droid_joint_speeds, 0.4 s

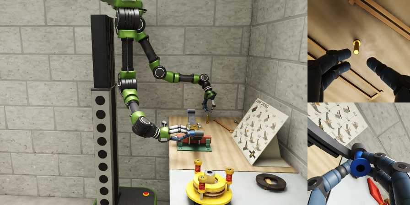R joints 69 -9 80 61 -81 -73, 411 -454 999, 100 0 7, -7 -50 86, 8, tips 0 -14 144, 12 12 146, -12 11 146. L joints 6 20 66 36 -66 115, 627 219 949, 0 0 -100, 64 -77 0, 25, tips 0 21 145, 12 -20 146, -12 -20 146. Torso joints 830. Base. Camera 307 -1636 1435, -5 97 -23, 100 6 1

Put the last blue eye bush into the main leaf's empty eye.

[-0.15, 0.05, -0.04, 0.04, 0.12, 0.07, 1.00, 0.000, -0.009, 0.005, 0.000, 0.011, 0.005, 0.000, 0.009, 0.004, 0.00, 0.00, 0.00, 0.00, 0.00, 0.00, 0.80, 0.000, 0.000, 0.000, 0.000, 0.000, 0.000, 0.000, 0.000, 0.000, 0.000, 0.000, 0.000, 0.000]
